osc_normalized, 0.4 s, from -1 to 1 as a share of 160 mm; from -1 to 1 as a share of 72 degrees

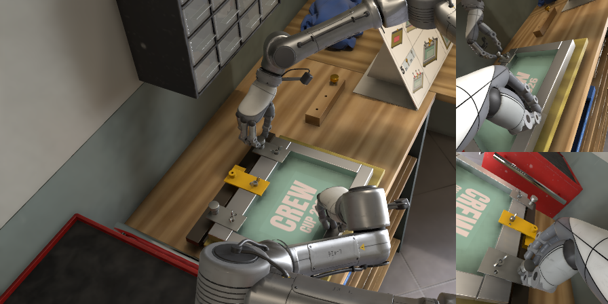R 704 -246 901, 0 0 -100, 31 95 0, 20, tips 15 32 135, 25 69 135, 7 68 136, -11 43 71. L 436 -85 878, 1 0 -100, -75 67 -1, 0, tips 18 -44 133, 24 -57 134, 6 -58 134, -11 -61 131. Base. Camera 222 631 1926, 38 -57 -73, -88 -45 -11

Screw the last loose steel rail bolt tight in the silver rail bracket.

[0.004, -0.007, -0.002, -0.001, -0.003, -0.248, 0.95, 0.007, 0.081, -0.029, -0.006, -0.025, -0.011, 0.000, -0.032, -0.018, 0.000, -0.001, -0.017, 0.000, 0.000, 0.000, 0.000, 0.000, 0.000, 0.95, 0.000, 0.000, 0.000, 0.000, 0.000, 0.000, 0.000, 0.000, 0.000, 0.000, 0.000, 0.000, 0.000, 0.000, 0.000]
